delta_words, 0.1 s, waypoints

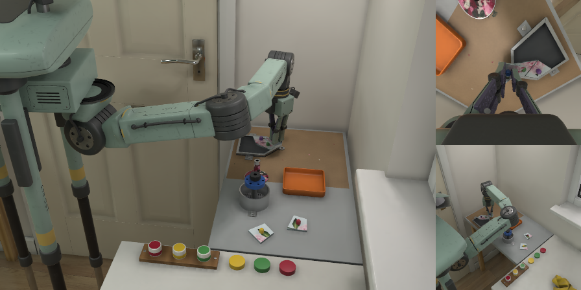R 177 816 1326, 0 100 0, -63 0 78, 11. Base. Camera 883, 0 54 84, 100 0 0

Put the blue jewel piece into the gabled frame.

R left 25 down 1 away 8 cw 26 close 4 B500500500
